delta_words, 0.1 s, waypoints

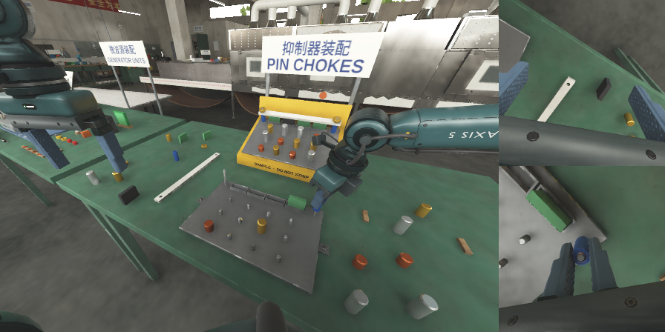R 179 315 299, -10 98 14, 83 1 56, 17. L -294 167 254, 0 100 0, -99 0 10, 110. Base. Head 6 34. Camera 1227, 0 57 82, 100 0 0

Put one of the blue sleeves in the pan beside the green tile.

R down 11 ccw 1 close 17 L right 1 B500500500 E505499
